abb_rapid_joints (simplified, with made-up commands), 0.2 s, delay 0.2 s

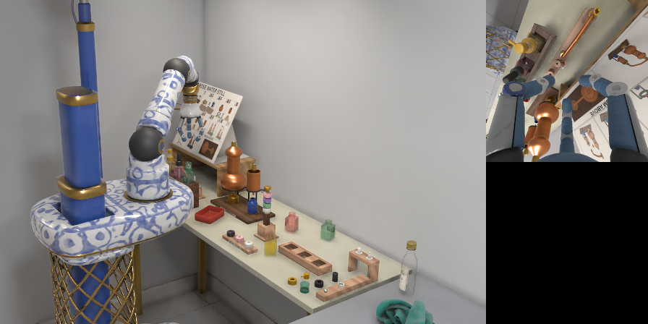R joints -38 51 16 62 -13 70 47, 474 425 234, -1 0 -100, 100 10 -1, 44, tips 0 -30 146, 26 15 146, -26 15 147. Torso joints 495. Base. Camera -832 -1779 996, 55 77 -32, 82 -58 1
MoveAbsJ [-37.8,50.7,15.6,61.6,-12.8,69.5,46.9], v10, fine, tool0;
g_MoveTo 44.2;
Set_thumb [0.0,-30.0,146.3];
Set_index [26.1,15.0,146.3];
Set_middle [-26.1,15.0,146.5];
Set_torso [495.2];
Set_base [0.0,0.0,0.0];

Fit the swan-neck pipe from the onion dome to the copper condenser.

MoveAbsJ [-43.9,62.4,13.7,50.1,-12.8,68.8,53.8], v300, fine, tool0;
Set_thumb [0.0,-30.1,146.3];
Set_index [26.1,15.1,146.2];
Set_middle [-26.3,15.0,146.4];
Set_base [-0.1,0.0,0.0];
